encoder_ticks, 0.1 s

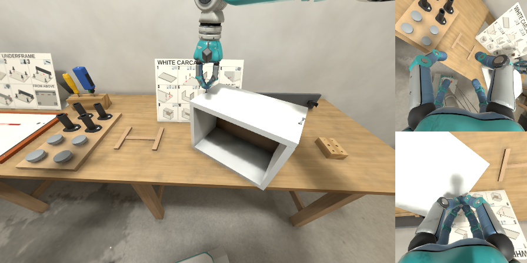R joints 72 30 -68 63 79 -85 21, 563 -161 248, 0 2 -100, 92 40 1, 0, tips 0 -5 122, 5 0 122, 0 8 122, -8 0 122. L joints 91 86 -95 127 -109 44 48, 469 278 386, 52 -24 -82, 75 -33 57, 70, tips 0 41 123, 42 0 123, 0 -42 123, -41 0 123. Torso joints 627. Base. Head -15 42. Camera 157 -22 427, 72 -19 -67, -26 -97 0
2872,2394,1279,2761,2948,1085,2290,0,0,-5,122,5,0,122,0,8,122,-8,0,122,3085,3023,967,3494,807,2554,2590,70,0,41,123,42,0,123,0,-42,123,-41,0,123,627,0,0,2048,1878,2526

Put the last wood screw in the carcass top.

2868,2390,1277,2755,2945,1091,2287,0,0,1,119,-1,0,118,-1,0,118,-1,0,118,3085,3023,967,3494,807,2554,2590,70,0,41,123,42,0,123,0,-42,123,-42,0,123,627,0,0,2048,1879,2526
